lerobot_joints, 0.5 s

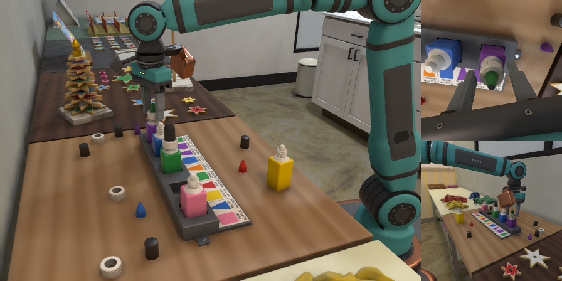R joints 4 10 92 0 78 141, 754 -48 108, 0 0 -100, 58 -82 0, 47. Base. Camera 717 821 454, -11 -89 -44, -99 12 2
{"j1.pos": 3.9, "j2.pos": 9.7, "j3.pos": 91.6, "j4.pos": 0.0, "j5.pos": 78.4, "j6.pos": 140.8, "grip.pos": 42, "forward.pos": 0.0, "left.pos": 0.0, "turn_left.pos": 0.0}

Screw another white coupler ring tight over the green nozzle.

{"j1.pos": 4.0, "j2.pos": 9.6, "j3.pos": 91.7, "j4.pos": 0.1, "j5.pos": 78.3, "j6.pos": 72.4, "grip.pos": 42, "forward.pos": 0.0, "left.pos": 0.0, "turn_left.pos": 0.0}
